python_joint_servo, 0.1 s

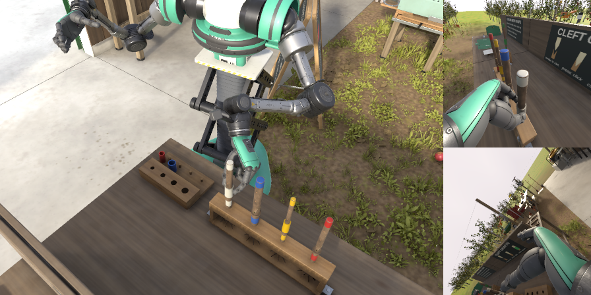R joints 14 42 27 124 -95 55 -103, 490 -270 424, 35 94 4, 93 -34 -10, 96, tips 15 -12 123, 21 106 124, 4 106 125, -13 107 122, -28 104 102. L joints 49 45 -34 103 16 -92 110, 623 318 190, 54 -17 -83, -30 -95 1, 12, tips 16 -28 125, 15 -66 125, 7 -44 69, -10 -41 62, -21 -40 56. Torso joints 255. Base. Camera 1144 567 953, -61 -32 -73, -47 88 0
right.servo_j([0.251, 0.735, 0.468, 2.170, -1.664, 0.960, -1.791])
right.gripper.move(0.096)
right.move_thumb(0.015, -0.012, 0.123)
right.move_index(0.021, 0.106, 0.124)
right.move_middle(0.004, 0.106, 0.125)
right.move_ring(-0.013, 0.107, 0.122)
right.move_little(-0.028, 0.104, 0.102)
left.servo_j([0.862, 0.780, -0.589, 1.789, 0.276, -1.607, 1.918])
left.gripper.move(0.012)
left.move_thumb(0.016, -0.028, 0.125)
left.move_index(0.015, -0.066, 0.125)
left.move_middle(0.007, -0.044, 0.069)
left.move_ring(-0.010, -0.041, 0.062)
left.move_little(-0.021, -0.040, 0.056)
torso.move(0.255)
base.move(0.000, 0.000, 0.000)

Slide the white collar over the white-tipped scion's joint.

right.servo_j([0.251, 0.735, 0.469, 2.171, -1.664, 0.960, -1.791])
left.servo_j([0.846, 0.803, -0.570, 1.830, 0.291, -1.626, 1.919])
left.gripper.move(0.018)
left.move_thumb(0.016, -0.022, 0.125)
left.move_index(0.015, -0.072, 0.125)
left.move_middle(0.007, -0.044, 0.070)
left.move_ring(-0.010, -0.041, 0.063)
left.move_little(-0.021, -0.040, 0.057)
